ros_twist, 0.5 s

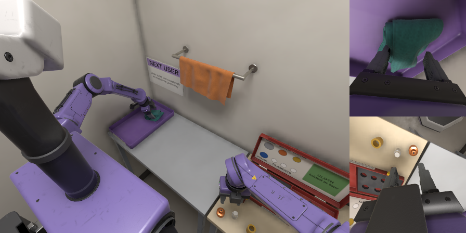R 352 -236 952, 0 0 -100, -47 88 0, 46. L 650 431 840, 40 -4 -91, 78 54 32, 72. Base. Camera 34 -278 1638, 56 48 -68, 60 -80 -7

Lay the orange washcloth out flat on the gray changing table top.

right_twist: {linear: {x: 0.037, y: 0.025, z: 0.012}, angular: {x: -0.19, y: -0.19, z: 0.15}}
right_gripper: {position: 0.046}
left_twist: {linear: {x: -0.028, y: -0.050, z: 0.134}, angular: {x: 0.11, y: -0.17, z: -0.12}}
left_gripper: {position: 0.075}
cmd_vel: {linear: {x: 0.000, y: 0.000}, angular: {z: 0.000}}
